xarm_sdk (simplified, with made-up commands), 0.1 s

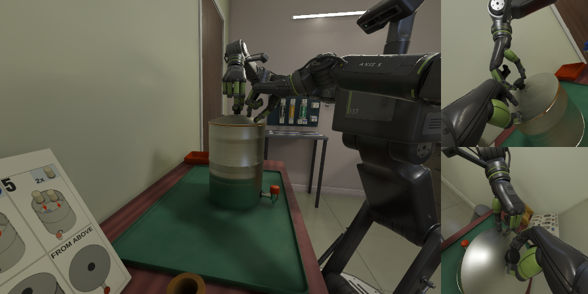R 512 -133 343, 1 0 -100, 36 93 0, 32, tips 15 24 124, 23 70 125, 6 72 124, -10 41 64, -21 39 58. L 491 -62 315, 32 -39 -86, -56 66 -50, 4, tips 14 -32 125, 16 -60 125, 6 -44 75, -10 -40 66, -22 -39 60. Base. Camera 766 503 359, -28 -93 -23, -96 28 1
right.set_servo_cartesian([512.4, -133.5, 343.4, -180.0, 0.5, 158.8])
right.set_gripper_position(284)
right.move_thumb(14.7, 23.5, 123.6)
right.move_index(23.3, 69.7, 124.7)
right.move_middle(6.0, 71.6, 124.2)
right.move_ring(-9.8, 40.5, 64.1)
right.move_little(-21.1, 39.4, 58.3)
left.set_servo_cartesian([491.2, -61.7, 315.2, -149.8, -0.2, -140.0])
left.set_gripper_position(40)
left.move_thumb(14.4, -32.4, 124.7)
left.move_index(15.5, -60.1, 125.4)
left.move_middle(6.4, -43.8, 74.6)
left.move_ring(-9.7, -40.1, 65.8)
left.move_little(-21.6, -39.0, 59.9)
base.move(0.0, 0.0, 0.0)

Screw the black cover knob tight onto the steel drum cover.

right.set_servo_cartesian([513.0, -133.1, 341.2, -180.0, 0.4, 154.3])
right.set_gripper_position(135)
right.move_thumb(16.8, 39.7, 119.1)
right.move_index(22.5, 63.8, 123.2)
right.move_middle(6.0, 65.8, 121.8)
right.move_ring(-9.8, 40.5, 61.1)
right.move_little(-20.1, 39.4, 55.3)
left.set_servo_cartesian([491.4, -62.4, 313.0, -149.8, -0.2, -140.0])
left.set_gripper_position(62)
left.move_thumb(15.2, -29.9, 125.1)
left.move_index(15.2, -60.5, 125.5)
left.move_middle(6.4, -43.6, 74.2)
left.move_ring(-9.8, -40.1, 65.9)
left.move_little(-21.5, -39.0, 60.0)
base.move(0.0, -0.1, 0.0)
